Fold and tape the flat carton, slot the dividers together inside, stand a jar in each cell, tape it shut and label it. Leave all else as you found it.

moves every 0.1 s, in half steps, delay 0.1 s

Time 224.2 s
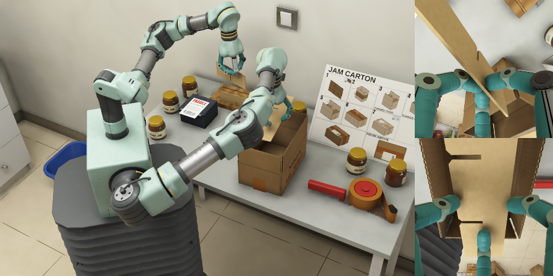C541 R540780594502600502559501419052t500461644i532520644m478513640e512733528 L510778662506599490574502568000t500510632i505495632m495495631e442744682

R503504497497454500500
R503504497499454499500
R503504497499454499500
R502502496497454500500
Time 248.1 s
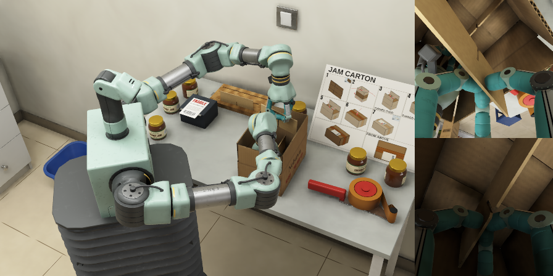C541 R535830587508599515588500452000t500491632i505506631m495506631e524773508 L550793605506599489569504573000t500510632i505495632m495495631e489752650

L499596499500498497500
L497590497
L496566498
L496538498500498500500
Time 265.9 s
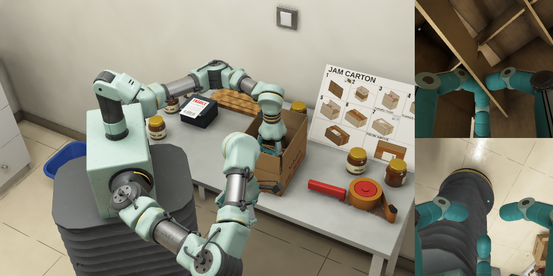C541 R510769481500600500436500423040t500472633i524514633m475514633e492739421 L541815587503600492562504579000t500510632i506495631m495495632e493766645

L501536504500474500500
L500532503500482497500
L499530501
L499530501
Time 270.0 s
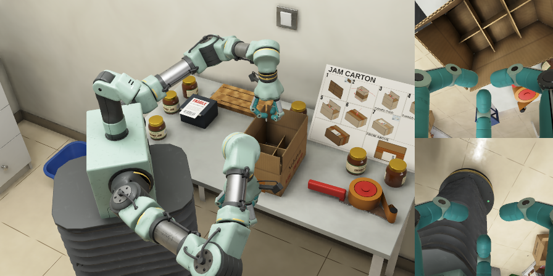C541 R510769481500600500436500423040t500472633i524514633m475514633e492739421 L538775591505600493548504588017t500517633i514492633m486492633e490739645

hold
hold
Lt500507506i507496506m493496506
Lt500523514i524486515m476486515
L497498503t500548516i543475516m457475516
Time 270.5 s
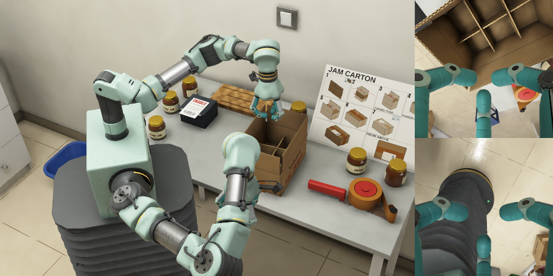C541 R510769481500600500436500423040t500472633i524514633m475514633e492739421 L538774591505600493548504588024t500520636i517490636m483490636e490739645

Lt500555509i545474509m456474509
Lt500541501i536479500m464479500
Lt500522496i520488496
hold
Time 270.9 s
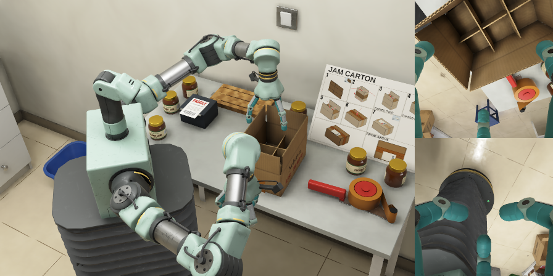C541 R510769481500600500436500423040t500472633i524514633m475514633e492739421 L538774592505600493548504588136t500577648i566462649m435462649e490739645

Lt500503499
hold
hold
hold
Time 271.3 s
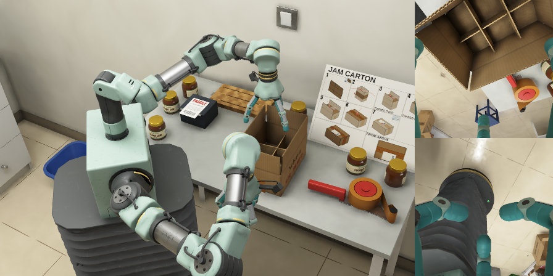C541 R510769481500600500436500423040t500472633i524514633m475514633e492739421 L538774592505600493548504588142t500582647i571459647m430459647e490739645

Rt500494505i505503505m495503505
Rt500479513i520512514m480511514
Rt500460515i532519515m468518515
Rt500458509i537522509m463521509
Rt500467501i526515502
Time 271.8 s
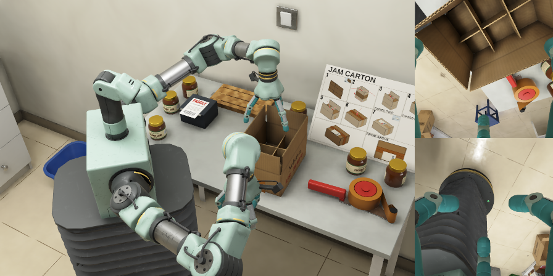C541 R510769481500600500436500423079t500452645i541524646m459524645e492739421 L538774592505600493548504588142t500582647i571459647m430459647e490739645

Rt500482498i518510498m483510498
hold
hold
Rt500499500
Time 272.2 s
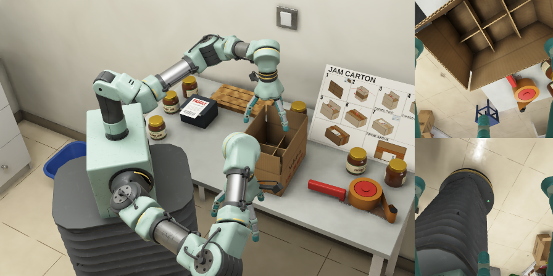C541 R510769481500600500436500423142t500419647i570540647m431540647e492739421 L538774592505600493548504588142t500582647i571459647m430459647e490739645

Rm499501500 B500500501
B500500511
B500500529
B500499545
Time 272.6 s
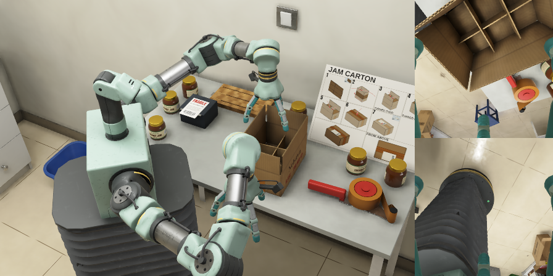C541 R510769482500600500437500423142t500418647i571541647m429541647e493739421 L538774592505600493547504588142t500582647i571459647m430459647e489739645

B500499549
B499500541
B500500524
hold
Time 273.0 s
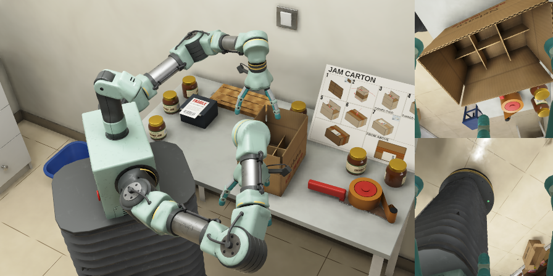C541 R517769495500600500447499415142t500418647i571541647m429541647e507739432 L530775608506600494535504593142t500582647i571459647m430459647e475739654

hold
hold
hold
hold
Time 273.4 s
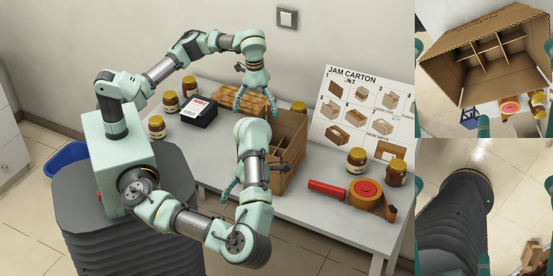C541 R518769495500600500448500415142t500418647i571541647m429541647e509739433 L529774609506600494534504594142t500582647i571459647m430459647e474739654

L474510539499494499500t500498500i499501500m501501500
L453524575497488497500t500490500i491505500m508505500
L434536608497484497500t500488500i490506500m510506500
L425540622496482498500t500489500i490506500
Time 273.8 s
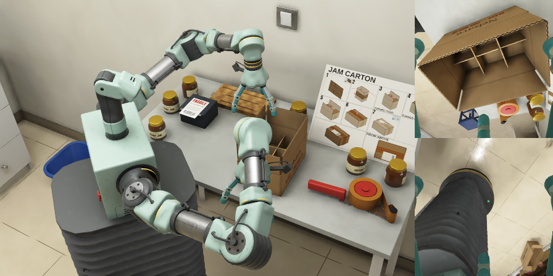C541 R518769495500600500448500415142t500418647i571541647m429541647e509739433 L527776612507600494532504595142t500579647i568460647m432460648e471740658

L422540624496482498500t500492500i491505500m508505499
L422538624497480497500t500494499i490506499m508505499
L424536623497480497500t500495499i491506499m509505499
L424534623497480497500t500495500i490506500m509505500
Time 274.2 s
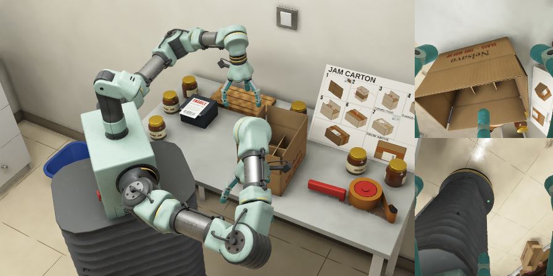C541 R518769496500600500448500415142t500418647i571541647m429541647e509739433 L516782631509599492523506597114t500566647i556468647m444468647e455747672

L424534623497482497500t500493500i489506500m510506500
L422534624497482497500t500492500i495503500m510506500
L422534624497482497500t500492500i495502500m504502500
L422534624497482497500t500492500i497501500m504502500
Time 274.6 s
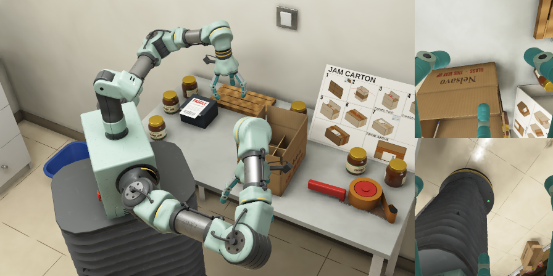C541 R518769496500600500448500415142t500418647i571541647m429541647e509739433 L505788651512599492513507599092t500558647i544475646m455474647e436752681

L424532623499480496500t500496500i499500500m501500500
L424532623499480496500t500495500i488507499m513508499
L424532623499480496500t500498500i499501500m501501500
L424532623499482496500t500490499i489507498m511507498
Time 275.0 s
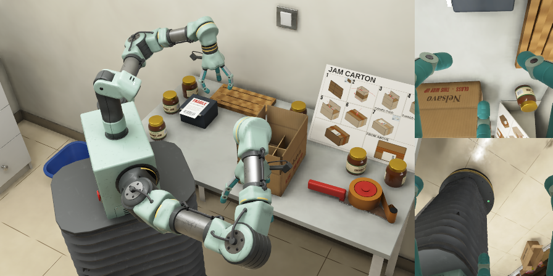C541 R518769496500600500448500415142t500418647i571541647m429541647e509739433 L493793670514599491503508600081t500551647i541476646m459476647e418757686

L424534623497482497500t500498500i505498500m495497500
L424534623497482497500
L424534623497480497500
L425532622499480496500
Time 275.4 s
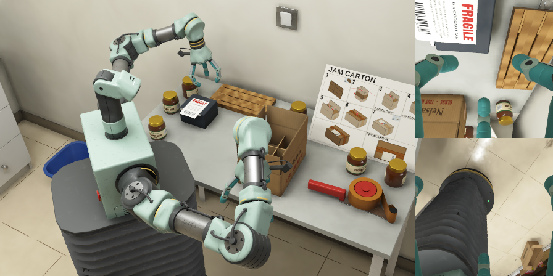C541 R518769496500600500448500415142t500418647i571541647m429541647e509739433 L482799689517598491493510599074t500546646i539478646m462478646e404759686

L425532622499480496500
L425532622499480496500
L424532623499480496500
L427530617500482497500
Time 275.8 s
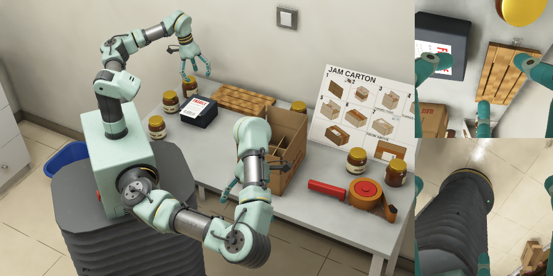C541 R518769496500600500448500415142t500418647i571541647m429541647e509739433 L471805708520598491483512598079t500548647i542476646m459476646e395760685

L446522585
L468510547500492500500
hold
hold
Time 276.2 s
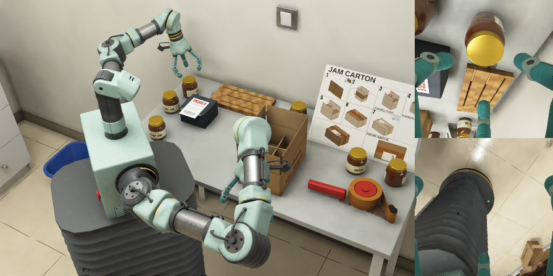C541 R517768496500600500448500415142t500418647i571541647m429541647e509739433 L462809724522597492476513596079t500548647i542476646m459476646e393761685

L499496499
hold
L499504499t500497500i497501500m502501500
L497534497t500492499i490505499m510506499
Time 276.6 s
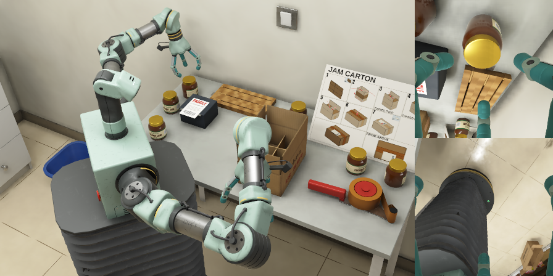C541 R518769496500600500448500415142t500418647i571541647m429541647e509739433 L461809724522597492475513596079t500548647i542476646m459476646e393761685

L494568497t500498500i498501500m502501500
L493586496t500490498i488507498m512507498
L494582497t500497501i498501501m502501501
L496556496t500489501i492505501m508505501
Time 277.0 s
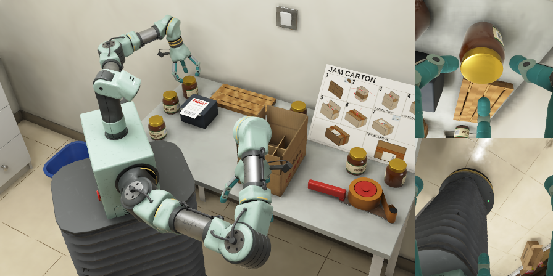C541 R518769496500600500448500415142t500418647i571541647m429541647e509739433 L461819724522597492475513596062t500540646i533481645m467481646e393762685

Lt500493499i491505498m509505498
L497510497t500489497i486508496m515509496
Li486508495m517509494
Lt500491497m518508494
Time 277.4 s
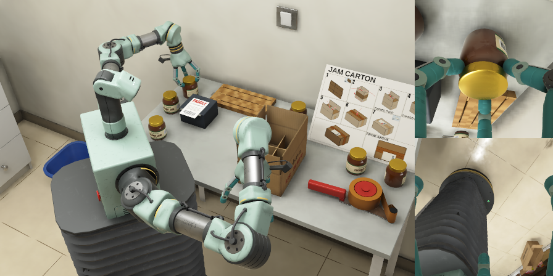C541 R518769496500600500448500415142t500418647i571541647m429541647e509739433 L461824724522597493475513596054t500534646i529483645m467483646e392763685

L496494498t500490497i486508496m520508494
L496456498i485509495
L496410498t500489496i484510494m521509493
L500368497t500488496i481509493m521509492
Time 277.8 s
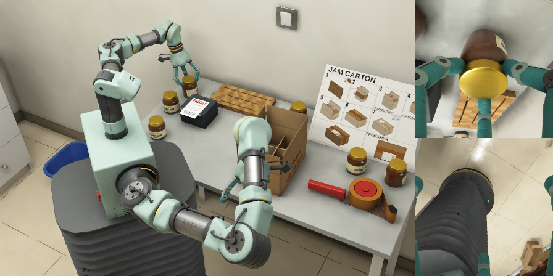C541 R518769496500600500448500415142t500418647i571541647m429541647e509739433 L460822724522597492475513596052t500533646i531485646m469483646e392763685

L507348487t500487496i479508492m521510492
L523360469501496499500i478508492m521511492
L541380450501492499500t500486495i477509491m522512491
L562408426500486500500t500485495i475509490m523513490
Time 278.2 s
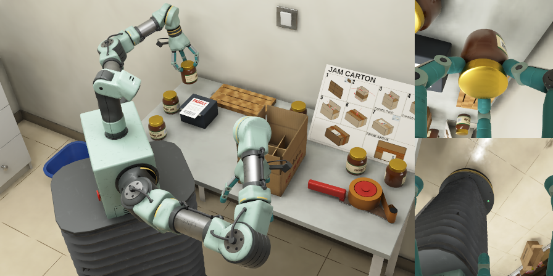C541 R517768496500600500448500415142t500418647i571541647m429541647e509739433 L462801722522597493474513596052t500533645i531485646m470483646e393760685

L577428407500482500500t500484494i474510489m524513489
L588442393500480500500t500483494m525513489e549486502
L594448387500480500500i473511488m527514488e558482503
L596450383499480499500t500482493i472512487m528514487e569484503
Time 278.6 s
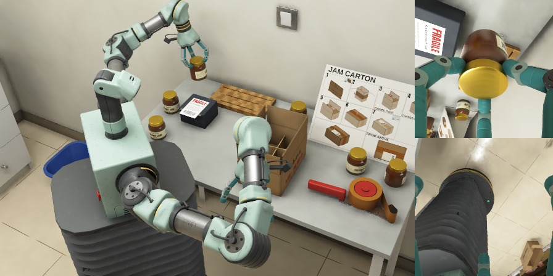C541 R518769496500600500448499415142t500418647i571541647m429541647e509739433 L474791709522597495465512593052t500533645i530485646m469483646e399758686

L596450383499480499500t500481493i471512487m529515487
L596450383499480499500t500480493i470513486m530515486
L597452385500478500500t500480492i469513485m530516485
L596452383500478500500t500479492i468514484m531517484
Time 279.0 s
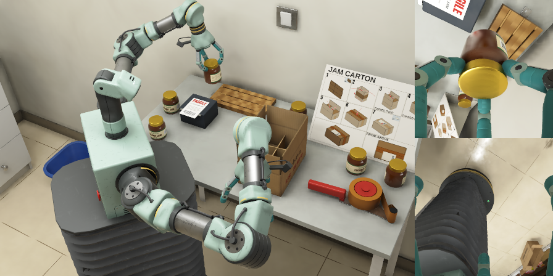C541 R518769496500600500448500415142t500418647i571541647m429541647e509739433 L489784692523597497455513589051t500532645i530485646m470483646e410756686

L596450383500478500500t500478491i467514483m532518483
L596450383499480499500i466515482m533518483
L597450385500480497500t500477490i465515481m534518481
L597452385501480499500t500476490i464516481m535519481
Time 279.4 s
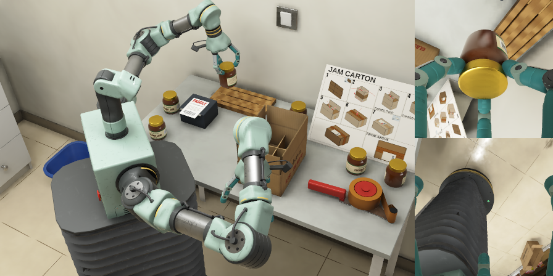C541 R518769496500600500448499415142t500418647i571541647m429541647e509739433 L505777674523597500445513583051t500532645i530484646m470483646e427752684

L597454385500480500500i463516480m536519480
L596460383500480500500t500475489i462517478m537520479e616456442
L596466383499482499500e616458433
L596474383t500474488i461517477m538521477e615464426
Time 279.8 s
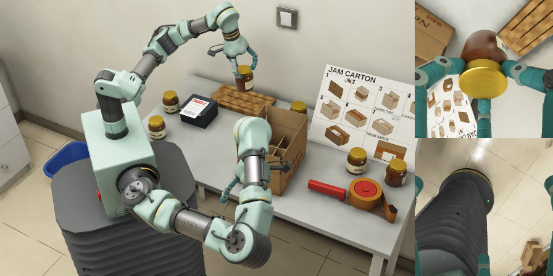C541 R518769496500600500448500415142t500418647i571541647m429541647e509739433 L520771657523597503437513576051t500532645i530484646m470483646e446747677

L597482382501492499500t500473488i460518476m539521476e613476419
L599490383501494499500e612484412
L600496382e611486402
L600500382499496499500e603482396
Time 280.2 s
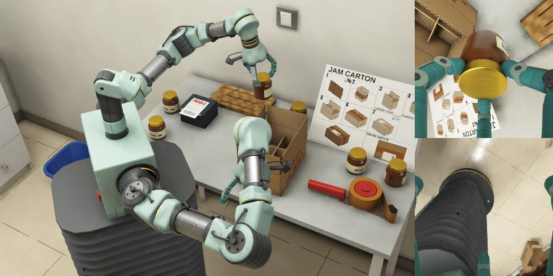C541 R518769496500600500448500415142t500418647i571541647m429541647e509739433 L536769639523597504433512573051t500532645i529484646m470483646e463742665

L599500383499496499500e596480389
L599498383499496499500
L591498387501496499500
L567498417501496499500
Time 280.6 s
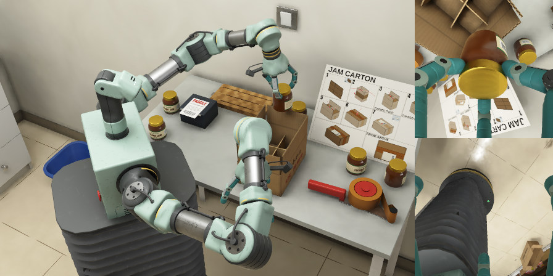C541 R518769496500600500448500415142t500418647i571541647m429541647e509739433 L552770621522597504431513572051t500532645i529484646m470483646e478739649

hold
hold
hold
Li460517475
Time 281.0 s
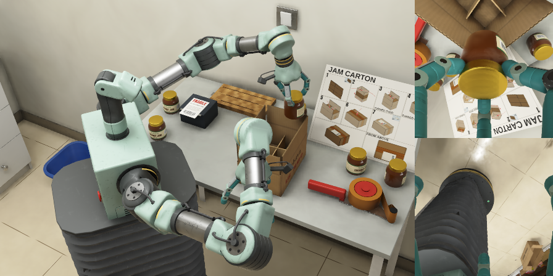C541 R518769495500600500448500415142t500418647i571541647m429541647e509739433 L559770612522597505430512571051t500532645i529484646m470483646e486738637

hold
L496502498
L497540497
L497586500499500499500
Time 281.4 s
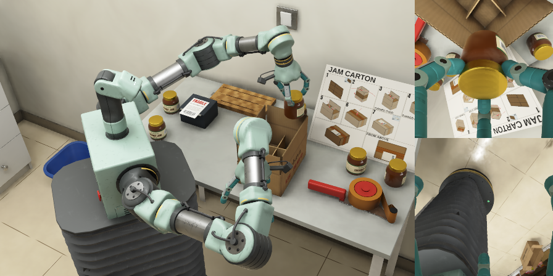C541 R518769496500600500448500415142t500418647i571541647m429541647e509739433 L559770612522597505430512571051t500532645i529484646m469483646e486738637

L496626501
L494642503
L496640501
L496630498e500586514
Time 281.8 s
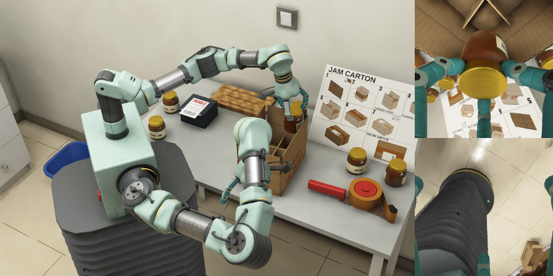C541 R518769496500600500448500415142t500418647i571541647m429541647e509739433 L559789612523597505430513571051t500531645i529484646m469483646e486749641

L496614498e498570510
L494602500
L494594500
L496588501
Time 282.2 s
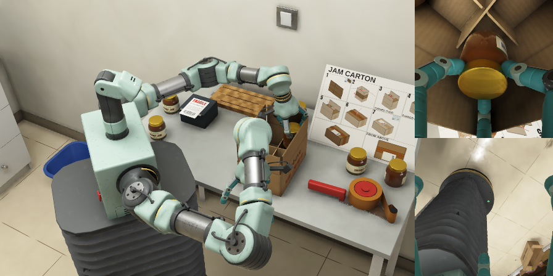C541 R518769495500600500448500415142t500418647i571541647m429541647e508739433 L559808612523597505430513570051t500531645i529484646m469483646e485762644

L497574500
L497564500t500480492i468515483m532516484
L497540500t500493498i488505496m512506497
Lt500501500i501500500m499500500
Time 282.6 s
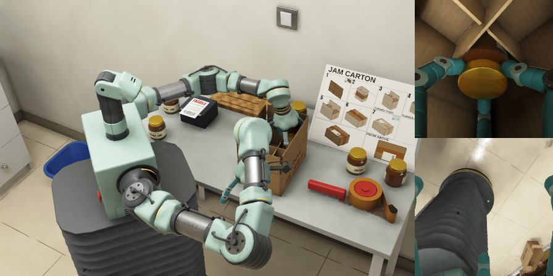C541 R518769496500600500448500415142t500418647i571541647m429541647e508739433 L559820612523597505430513571051t500532645i529484646m469483646e484770644

L496504501t500502500i502499500m498499500
Lt500502500i502499500m499499500
hold
L496494501t500501500i502499500
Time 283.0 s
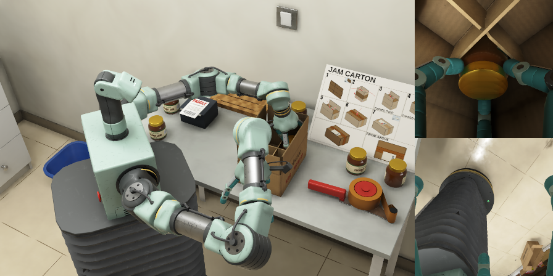C541 R518769495500600500448500415142t500418647i571541647m429541647e508739433 L559822612523597505430513571056t500534645i530483646m466481647e484772644

L497454503
L496408501m501500499
L493366498
L486348494
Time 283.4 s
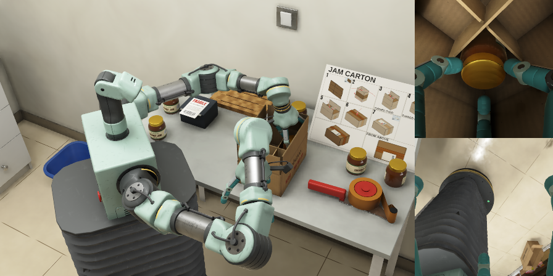C541 R518769496500600500448500415142t500418647i571541647m429541647e508739433 L559815612523597505430513570057t500535645i532482646m467481646e485769644

L482344490t500501500
L479344490t500502501i501499501m499500501
L485346493t500503501m499499501
L489354497i501499501
